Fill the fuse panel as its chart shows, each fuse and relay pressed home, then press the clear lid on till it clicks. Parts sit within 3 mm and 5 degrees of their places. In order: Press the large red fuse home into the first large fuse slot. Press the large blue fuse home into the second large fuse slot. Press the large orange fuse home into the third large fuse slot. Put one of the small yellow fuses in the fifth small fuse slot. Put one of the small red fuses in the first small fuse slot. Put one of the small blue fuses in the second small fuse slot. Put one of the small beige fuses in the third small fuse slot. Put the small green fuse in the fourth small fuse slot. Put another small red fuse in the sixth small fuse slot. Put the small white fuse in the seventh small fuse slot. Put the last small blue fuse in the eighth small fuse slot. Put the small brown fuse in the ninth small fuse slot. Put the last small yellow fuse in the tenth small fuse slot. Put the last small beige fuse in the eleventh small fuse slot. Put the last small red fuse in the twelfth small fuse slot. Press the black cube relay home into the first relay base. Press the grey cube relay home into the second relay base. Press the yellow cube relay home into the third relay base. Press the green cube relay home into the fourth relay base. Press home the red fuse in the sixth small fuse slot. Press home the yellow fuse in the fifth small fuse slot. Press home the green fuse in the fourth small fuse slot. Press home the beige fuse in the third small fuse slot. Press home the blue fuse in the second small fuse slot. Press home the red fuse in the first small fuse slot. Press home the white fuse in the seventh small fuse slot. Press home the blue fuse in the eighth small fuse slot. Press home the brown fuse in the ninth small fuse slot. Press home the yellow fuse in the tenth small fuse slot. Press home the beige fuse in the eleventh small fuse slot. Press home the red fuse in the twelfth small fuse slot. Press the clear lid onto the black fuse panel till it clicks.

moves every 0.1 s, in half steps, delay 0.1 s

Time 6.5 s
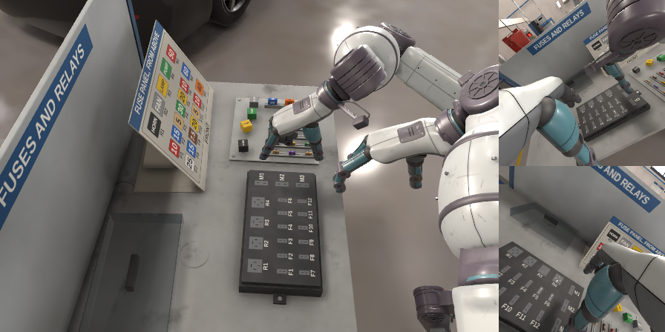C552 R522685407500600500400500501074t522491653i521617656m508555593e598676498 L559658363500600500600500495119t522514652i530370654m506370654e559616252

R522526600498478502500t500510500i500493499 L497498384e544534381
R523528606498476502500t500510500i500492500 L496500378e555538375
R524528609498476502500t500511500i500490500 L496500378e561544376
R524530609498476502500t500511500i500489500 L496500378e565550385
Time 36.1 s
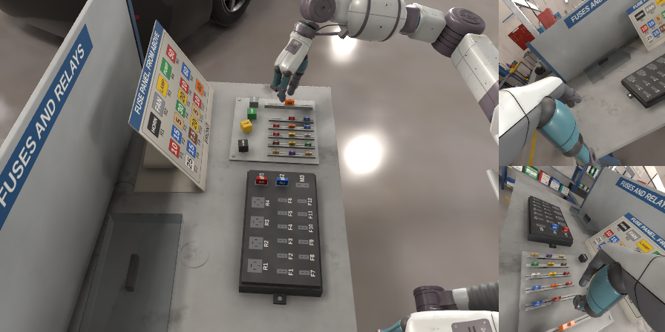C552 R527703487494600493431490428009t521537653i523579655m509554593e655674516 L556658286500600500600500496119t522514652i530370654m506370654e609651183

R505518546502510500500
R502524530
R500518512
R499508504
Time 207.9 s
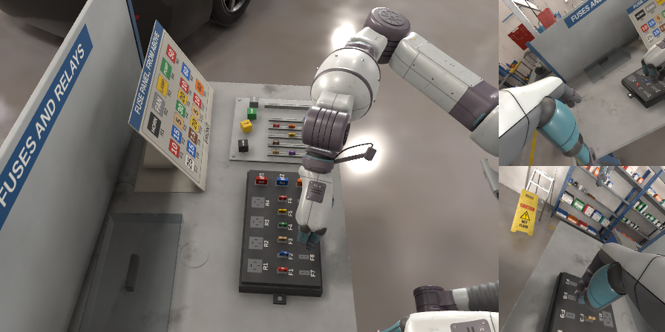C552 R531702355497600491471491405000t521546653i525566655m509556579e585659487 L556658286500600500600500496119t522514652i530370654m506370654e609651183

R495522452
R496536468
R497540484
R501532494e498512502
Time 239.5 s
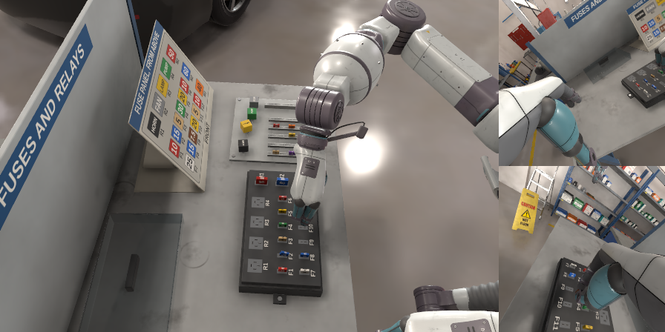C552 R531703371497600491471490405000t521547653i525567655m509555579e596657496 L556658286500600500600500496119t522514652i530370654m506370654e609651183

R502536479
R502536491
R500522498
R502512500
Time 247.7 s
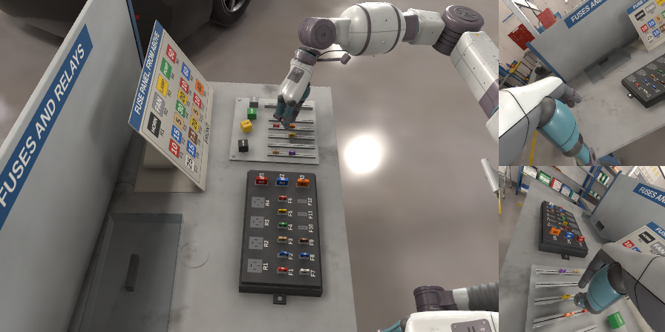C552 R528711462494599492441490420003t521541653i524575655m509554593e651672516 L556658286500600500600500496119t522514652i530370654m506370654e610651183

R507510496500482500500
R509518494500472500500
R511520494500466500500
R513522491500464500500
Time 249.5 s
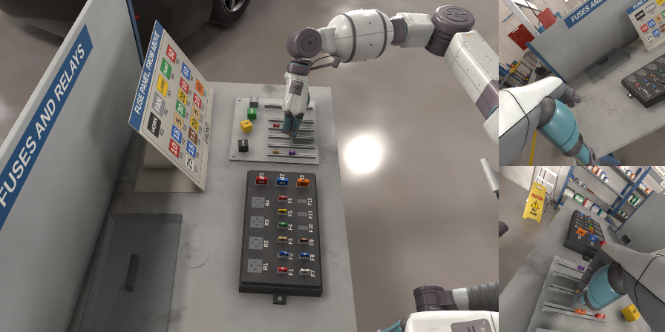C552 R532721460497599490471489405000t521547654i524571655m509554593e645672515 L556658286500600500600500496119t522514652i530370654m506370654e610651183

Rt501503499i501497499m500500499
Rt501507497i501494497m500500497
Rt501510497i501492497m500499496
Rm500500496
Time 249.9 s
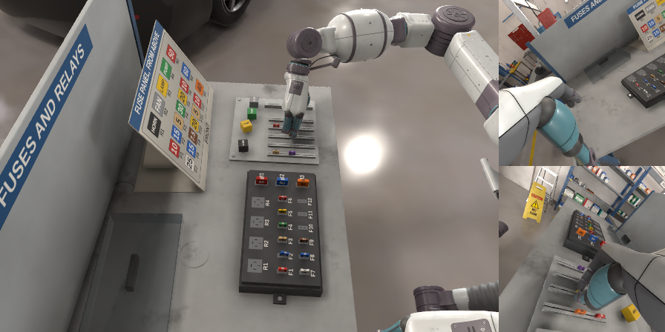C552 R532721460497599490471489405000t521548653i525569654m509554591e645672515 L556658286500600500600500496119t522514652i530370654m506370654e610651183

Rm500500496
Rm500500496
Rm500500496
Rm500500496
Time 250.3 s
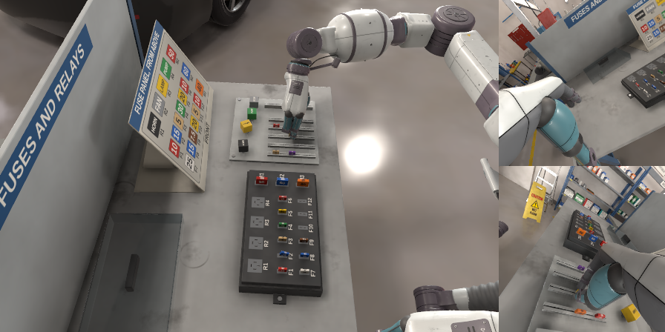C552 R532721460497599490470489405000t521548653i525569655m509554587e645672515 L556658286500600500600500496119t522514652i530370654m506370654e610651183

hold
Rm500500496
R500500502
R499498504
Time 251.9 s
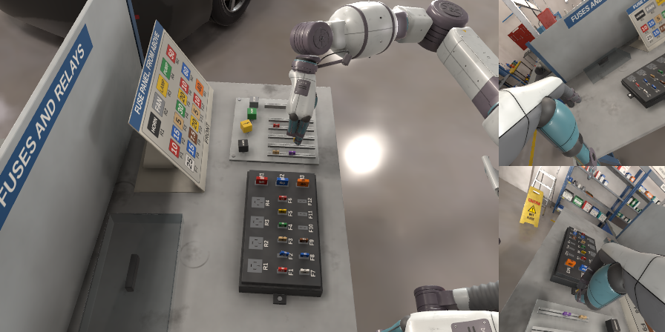C552 R532702431498600491470490405000t521548653i525569655m509555579e633667512 L556658286500600500600500496119t522514652i530370654m506370654e610651183

R501498382498500502500e448480484
R503500381
R503500381
R501502384
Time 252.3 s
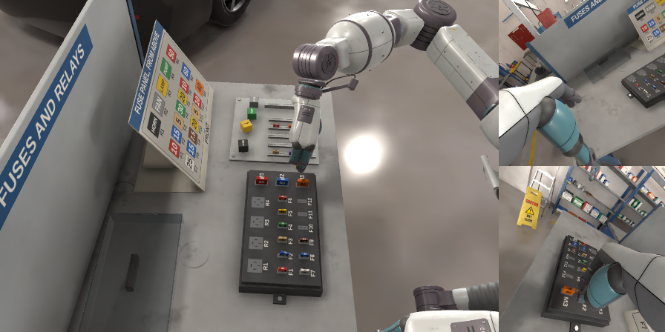C552 R532702410497600491470490405000t521548653i525569655m509555579e625663510 L556658286500600500600500496119t522514652i530370654m506370654e609651183

R501502390e430478467
R502502398e436474468
R501502414e447476472
R503508432
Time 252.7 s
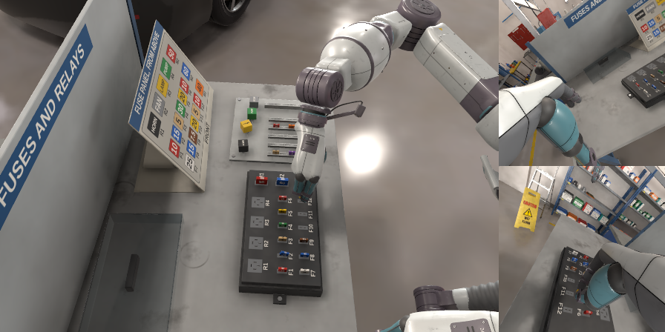C552 R532702388497600491470491405000t521548653i525569655m509555579e610659504 L556658286500600500600500496119t522514652i530370654m506370654e609651183

R501524453
R500536469
R499540486
R499530496
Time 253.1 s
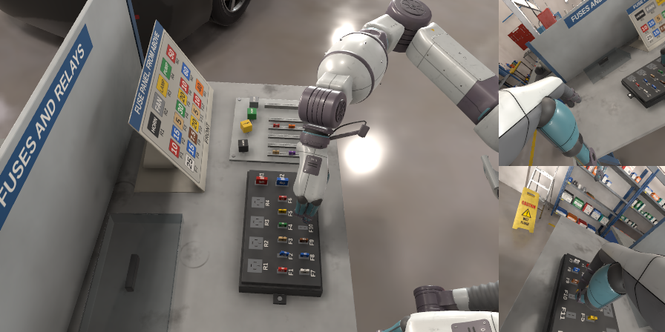C552 R532706377497600491470490405000t521548653i525569655m509555579e603658500 L556658286500600500600500496119t522514652i530370654m506370654e610651183

R502516500
hold
R500500500
hold
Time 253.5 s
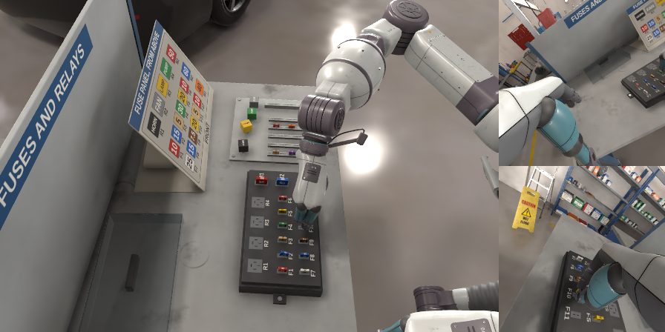C552 R532710377497599490470490405000t521548653i525569655m509555579e603660500 L556658286500600500600500496119t522514652i530370654m506370654e610651183

hold
R500504498
R500508498
R500510498
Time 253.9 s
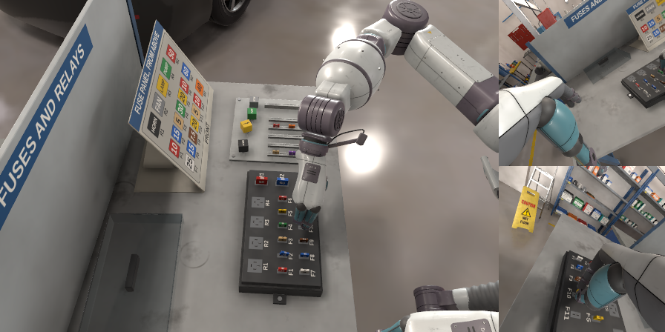C552 R532710376497599490470490405000t521548653i525569655m509555579e603660500 L556658286500600500600500496119t522514652i530370654m506370654e610651183

R498510498
hold
R500504500
hold
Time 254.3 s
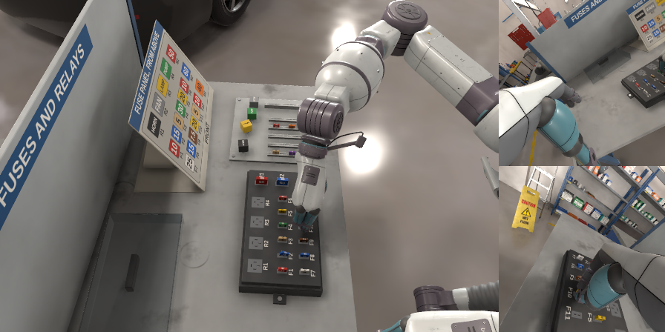C552 R532712376497599490470490405000t521548653i525569655m509555579e602661499 L556658286500600500600500496119t522514652i530370654m506370654e610651183

hold
hold
Rt503513496i502488496
Rt504517494i503484494
R500504500502500500500m500501500
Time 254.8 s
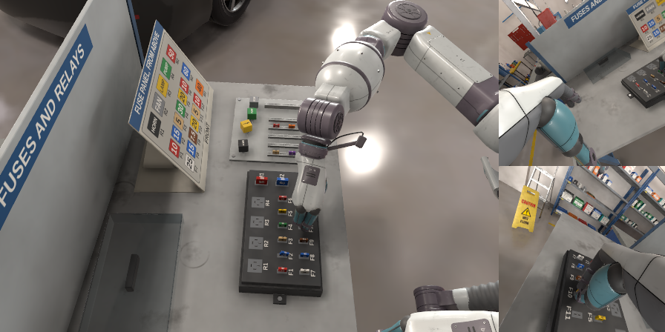C552 R532712376497599490470490405000t521549653i525569655m509555579e602661500 L556658286500600500600500496119t522514652i530370654m506370654e610651183

R500506500504500499500t503518494i503483494
R498506498506500499500i503483493e490488492
R498508498507500496500t503517494e485486489
R498510498507500496500e485488489
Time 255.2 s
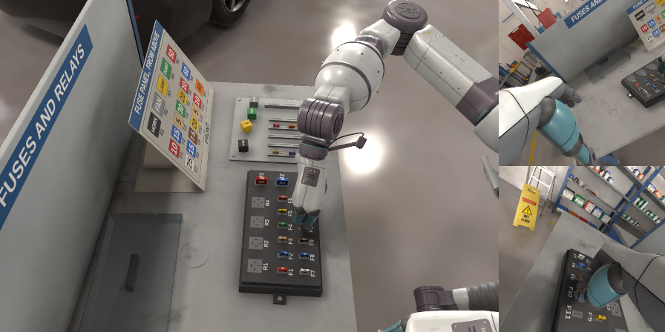C552 R532712376497600493470492405000t522549653i526568655m509556579e601660499 L556658286500600500600500496119t522514652i530370654m506370654e610651183

R498510500506500499500
R498510502504500499500
hold
hold
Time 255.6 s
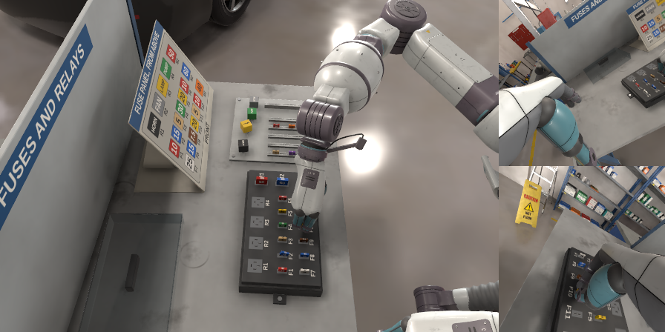C552 R532712376499600496470496405000t522550653i526568654m509556579e600658498 L556658286500600500600500496119t522514652i530370654m506370654e610651183

Rt503520492i502480491
R498510500t504525489i503475488
R498518502t504526489i504474488
R496524503t505526489
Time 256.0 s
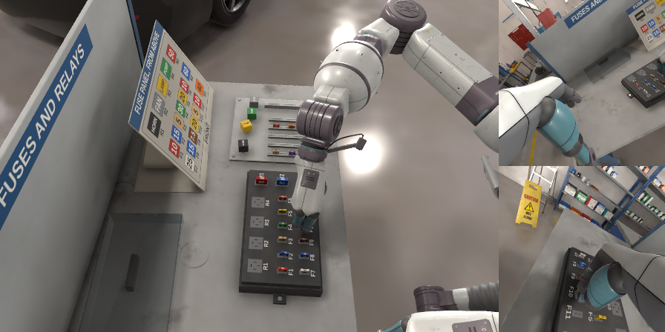C552 R532713376499600496470496405000t521550652i526568654m509556579e599658497 L556658286500600500600500496119t522514652i530370654m506370654e610651183

hold
R496520501t503526489
hold
hold
R498510500
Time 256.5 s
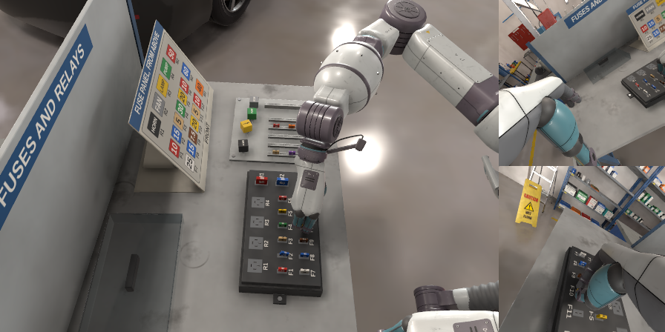C552 R532713376499600496470496405000t522550652i527568654m509556579e599658497 L557658286500600500600500496119t522514652i530370654m506370654e610651183

R498504500
R498502500
hold
hold
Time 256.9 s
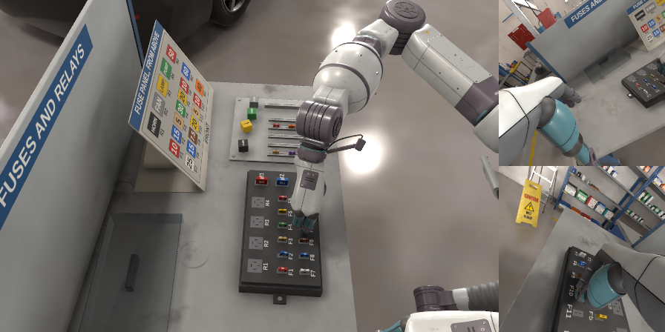C552 R532713376499600496470496405000t522550652i527568654m509556579e599658497 L556658286500600500600500496119t522514652i530370654m506370654e610651183

Rt502520492i502480492
Rt501507498i500493498
Rt500499500i500501500
hold
Rt500499500
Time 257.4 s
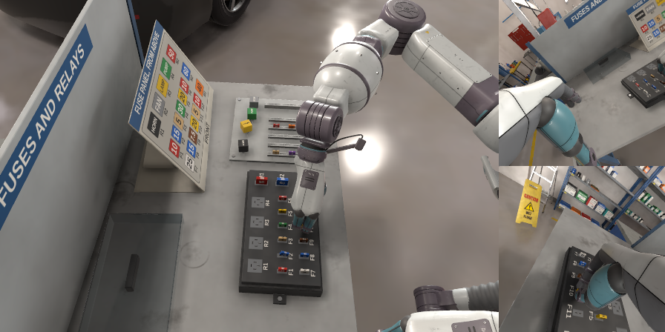C552 R532713376499600496470496405000t522549653i526570655m509556579e599658498 L556658286500600500600500496119t522514652i530370654m506370654e610651183

Ri500500499
Rt500497500i500502500
Rt500496500i500503500
hold
Rt500496500i500501500
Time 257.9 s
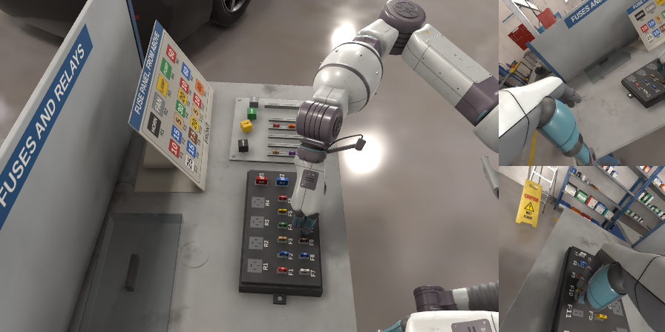C552 R532713376499600496470496405000t522547652i526572655m509556579e599658497 L556658286500600500600500496119t522514652i530370654m506370654e610651183

R500500500
R500490500i500499500
R500476500
R498460509t500498501i499499500m500499504
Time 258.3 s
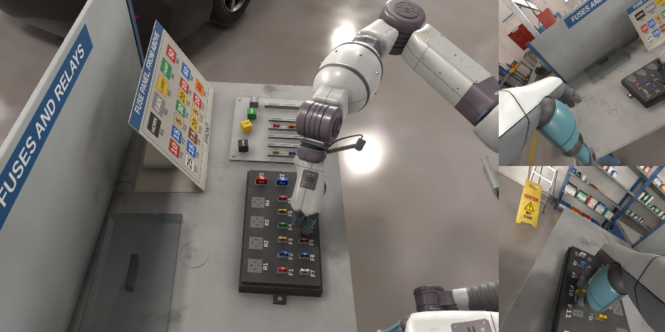C552 R532713376499600496470496405000t522544652i526573655m509556579e599658497 L556658286500600500600500496119t522514652i530370654m506370654e610651183

R494452520500502500500i498501500m500500507e516482507
R489460539500504500500m500500507e525490513
R485474556498504500500t500499500i499502500m500500507e537498521
R481490577498506500500m500499506
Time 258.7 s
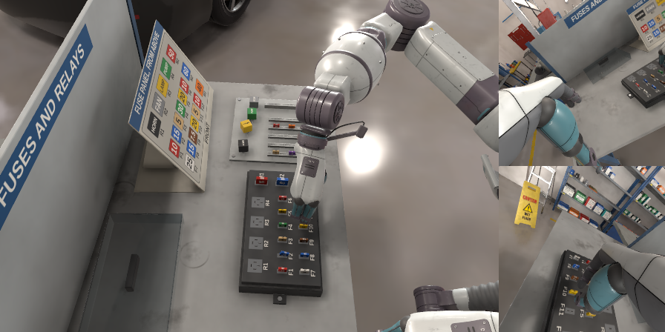C552 R531705380498600496469496405002t521542653i525573655m509556585e602656499 L556658286500600500600500496119t522514652i530370654m506370654e610651183

R478496592498508500500i499501500m500499506
R476502603498508500500
R474502605498508500500
R472502607498508500500e554516524
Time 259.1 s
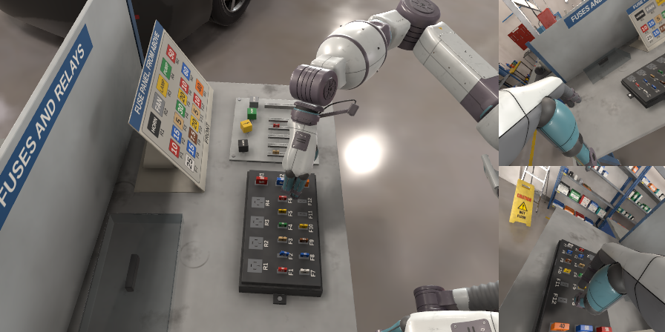C552 R527703397498600494465494407002t521542653i524574654m509554592e613660505 L556658286500600500600500496119t522514652i530370654m506370654e610650183

R472500605498508500500e549512521
R474500607498510500500e546510517
R474500607498510500500
R474500605498508502500
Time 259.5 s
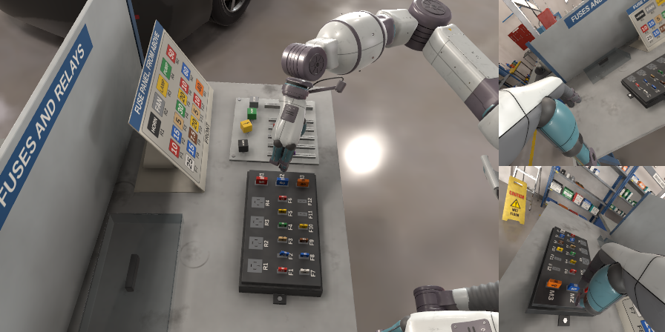C552 R522703419497600492459492409003t521542653i524574654m509554593e623663509 L556658286500600500600500496119t522514652i530370654m506370654e610651183

R475504601498508502500
R480520584500506500500
R484534564500506500500
R489542537
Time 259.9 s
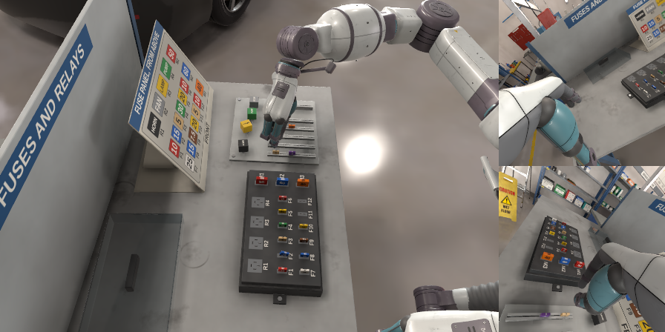C552 R517705440495599490454489412003t521542653i524574654m509554593e630667512 L556658286500600500600500496119t522514652i530370654m506370654e610651183

R495536517e507502505
R498522502
hold
hold
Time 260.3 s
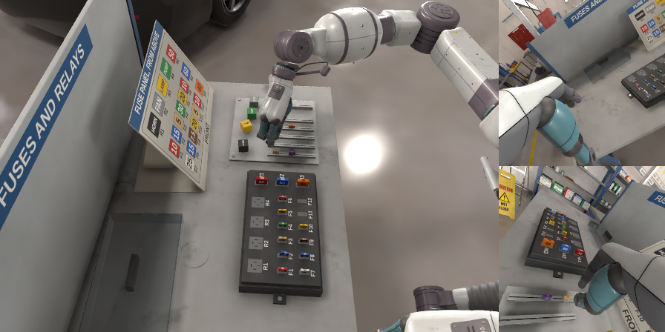C552 R515711444495599490453489412003t521542653i524574654m509554593e631668512 L556658286500600500600500496119t522514652i530370654m506370654e610651183

hold
hold
R506508499500492500500
R512518498500482500500
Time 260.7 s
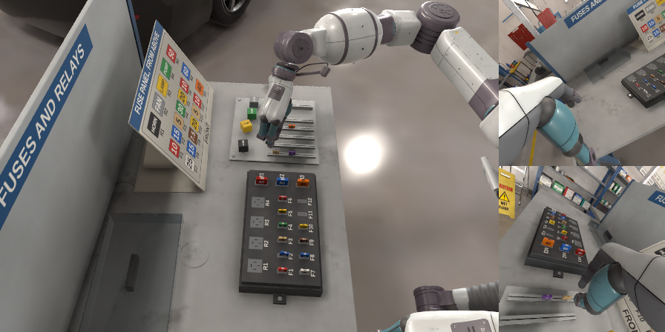C552 R516712444495599491453489412003t521542653i524574654m509554593e631668512 L556658286500600500600500496119t522514652i530370654m506370654e610651183

R515528495500476500500
R515532495500474500500
R512538498500480500500
R506538499
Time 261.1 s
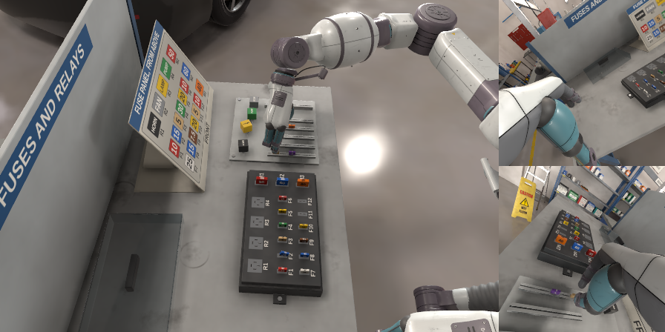C552 R519718442496599490470489405003t521542653i524574654m509554593e629670512 L556658286500600500600500496119t522514652i530370654m506370654e610651183

R502526500
R500510500
hold
hold
hold
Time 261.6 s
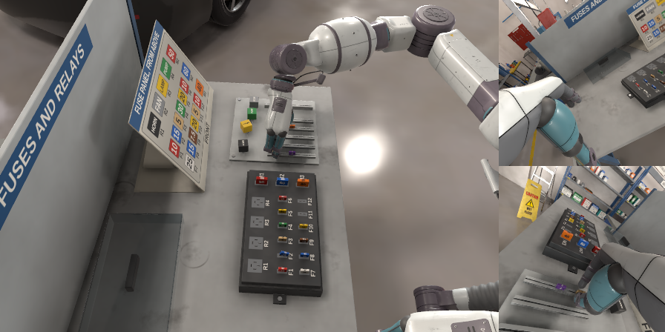C552 R519721442496599490470489405003t521542653i524574654m509554593e629670512 L556658286500600500600500496119t522514652i530370654m506370654e610651183

Rt500502500i500498500
Rt500504500i500497500
Ri500497500
Rt500504500i500496500
Rt500503500
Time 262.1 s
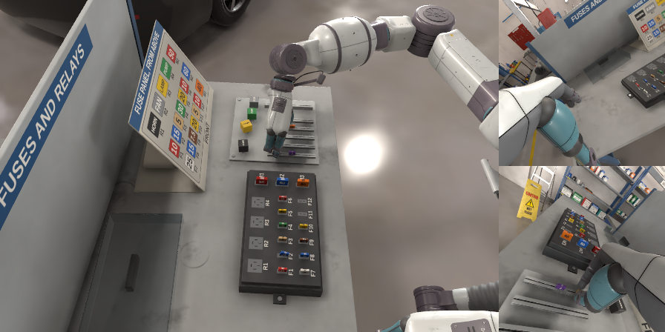C552 R519721443496599490470489405000t521545653i524572655m509554593e629670512 L556658286500600500600500496119t522514652i530370654m506370654e610651183

Rt500503500i500496500
Rt500499500i500500499
Rt500503499i500497499m500500499
Rt501507498i501494498m500499496
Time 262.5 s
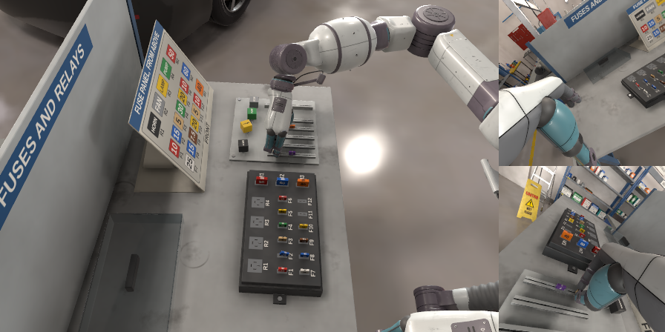C552 R519721443496599490470489405000t521546653i524570655m509554593e629670512 L556658286500600500600500496119t522514652i530370654m506370654e610651183

Rt501509497i501492498
Rm500500496
Ri501492498m500500496
Rm500500496
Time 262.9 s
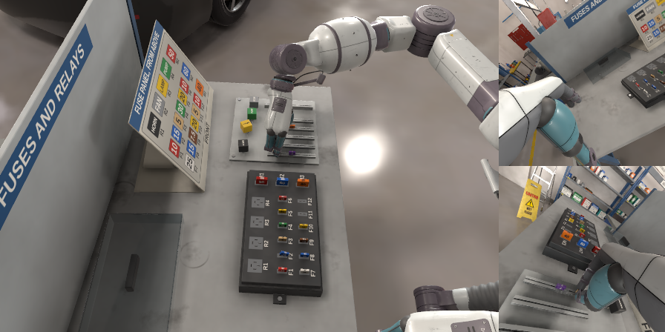C552 R519721443496599490470489405000t521547653i525568655m509554587e629670512 L556658286500600500600500496119t522514652i530370654m506370654e610651183

Rt501508498m500500496
Rm500500496
hold
R500492502i501493497m500500496
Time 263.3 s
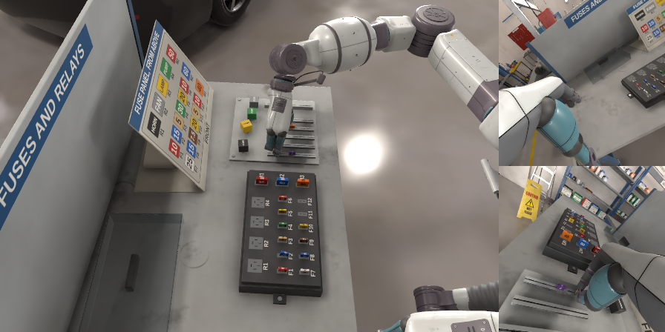C552 R519721442496599490470489405000t521547653i525568655m509554583e629670512 L556658286500600500600500496119t522514652i530370654m506370654e610651183

R500480502
R500460500
R500442498m500502498e494480499
R501426485
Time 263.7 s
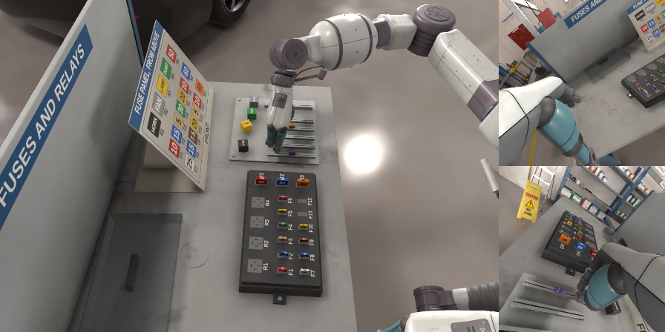C552 R519716443496599490470489405000t521547653i525568654m509554580e629670512 L556658286500600500600500496119t522514652i530370654m506370654e610651183

R508422468
R516442438
R521466412
R525488391e478484490
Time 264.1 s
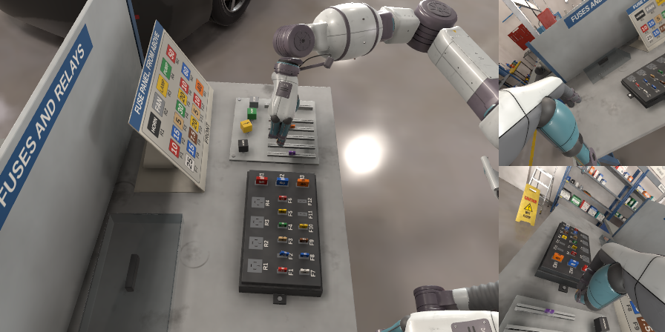C552 R521703434496599490470489405000t521547653i525568654m509556578e628666511 L556658286500600500600500496119t522514652i530370654m506370654e610651183

R528496384
R530500382
R530500384
R529500390e460484482
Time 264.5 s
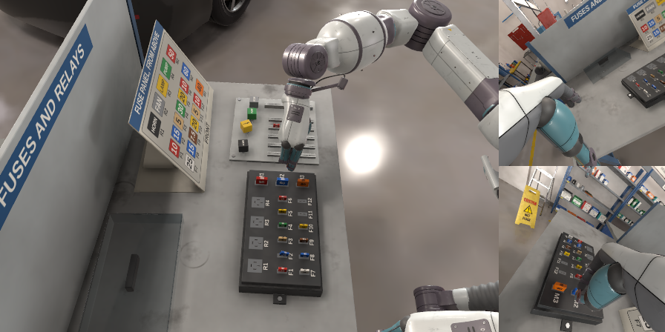C552 R526702411497600491470490405000t521547653i525568654m509556578e622663509 L556658286500600500600500496119t522514652i530370654m506370654e610651183

R526502397e462480483
R522504414e464484483
R517508431e468488484
R513522453
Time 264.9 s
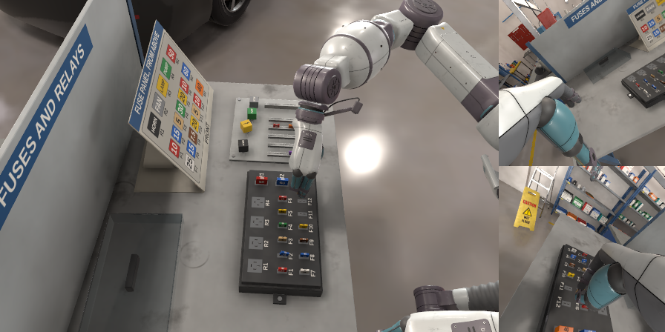C552 R531702392497600491470490405000t521547653i525568654m509556578e614660505 L556658286500600500600500496119t522514652i530370654m506370654e610651183

R508536468
R505540485
R501532496
R500518500
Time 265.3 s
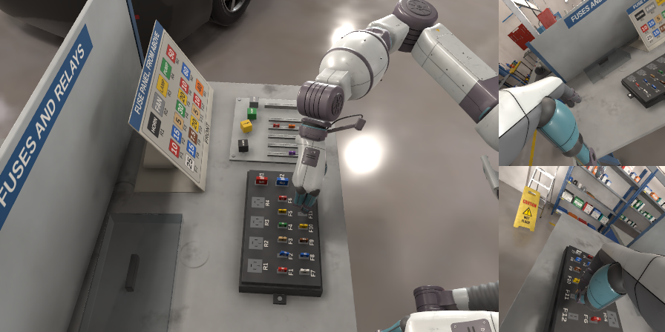C552 R532710386497599490470490405000t521547653i525568654m509556578e610661504 L556658286500600500600500496119t522514652i530370654m506370654e610651183

hold
R500500500
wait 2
R500508500
R500514500
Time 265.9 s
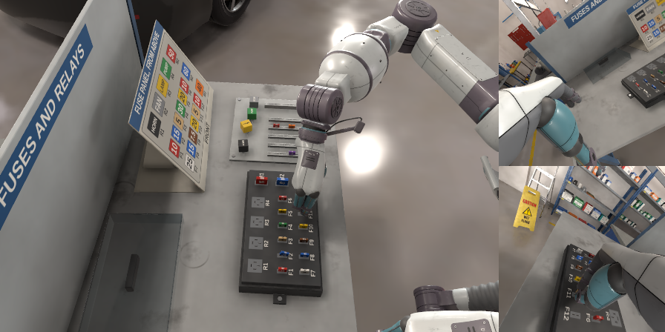C552 R532710386497599490470490405000t521547653i525568654m509556578e610661504 L556658286500600500600500496119t522514652i530370654m506370654e610651183

R502514500
hold
hold
hold
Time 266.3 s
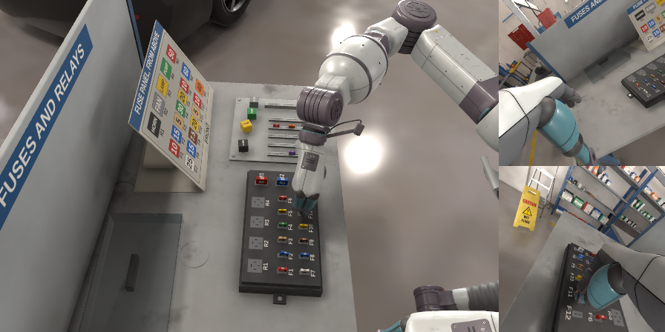C552 R532712386497599490470489405000t521547653i525568654m509556578e610662504 L556658286500600500600500496119t522514652i530370654m506370654e610651183

Rt503513495i502489496m500500501
Rt503517494i503485495
R498504500502500500500t503517494i503485494
R498506498505500497500i502484494
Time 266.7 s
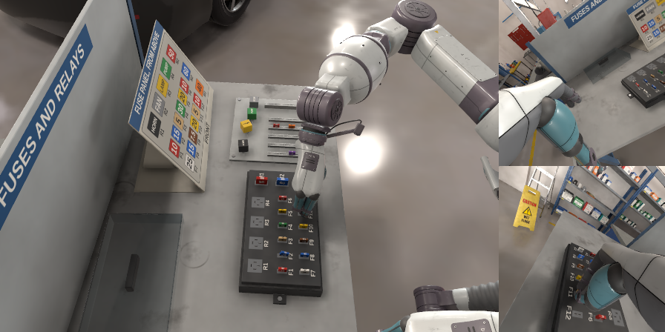C552 R532712386497599490470489405000t521548652i525568654m509556579e610662504 L556658286500600500600500496119t522514652i530370654m506370654e610651183

R498508498507500496500m500500499
R498508498508500498500t503517494
R498510500506500499500
R498510500506500499500
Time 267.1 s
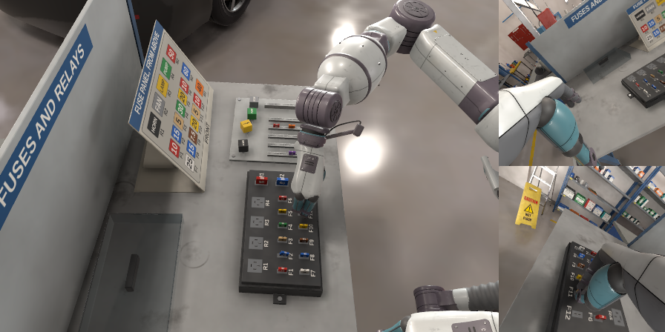C552 R532712386498600494470494405000t521549652i525568654m509556579e608661502 L556658286500600500600500496119t522514652i530370654m506370654e610651183

R498510502
hold
R498510502502500498500
hold
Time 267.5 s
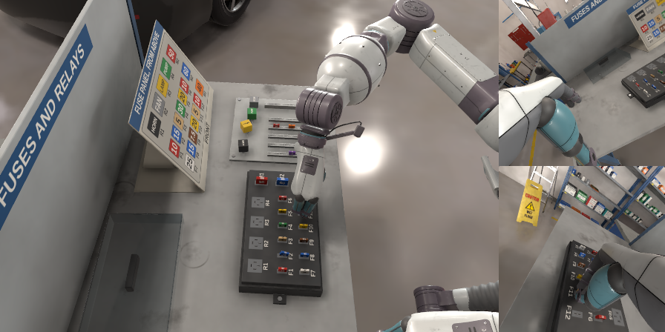C552 R532713386498600496470496405000t521549652i525568654m509556578e607660502 L556658286500600500600500496119t522514652i530370654m506370654e610651183

hold
Rt504524490i504477490
Rt505526489i505475489
R498516502i504474488
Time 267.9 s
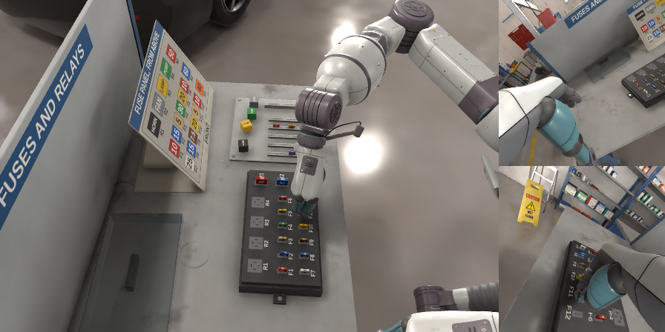C552 R532713386499600496470496405000t522549652i526568654m509556578e607660502 L556658286500600500600500496119t522514652i530370654m506370654e610651183

R498522502e500502500
R497522505
Rt504525490
hold
